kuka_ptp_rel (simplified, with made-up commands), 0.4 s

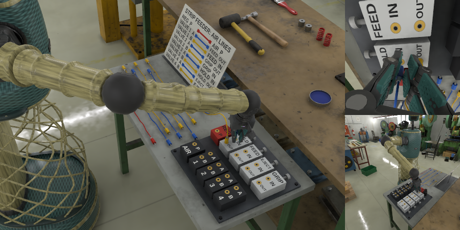R joints 107 44 46 76 -51 -57 -72, 871 -371 839, 2 28 -96, -100 9 0, 14. Torso joints 635. Base. Camera 431 -1490 2052, 12 72 -69, 99 -16 0

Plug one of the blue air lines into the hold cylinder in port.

PTP_REL {A1 -0.32, A2 -0.09, A3 -0.03, A4 -0.18, A5 0.06, A6 0.23, A7 -0.17}
GRIP(0.0)
